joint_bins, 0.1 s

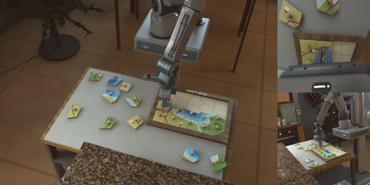R joints -44 44 -33 119 46 32 57, 476 124 838, -1 -1 -100, -99 -17 1, 11. Torso joints 543. Base. Camera 1380 305 1864, -66 -22 -72, -32 95 0

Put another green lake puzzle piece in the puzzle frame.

129 129 129 128 129 127 127 0 128 128 128 128
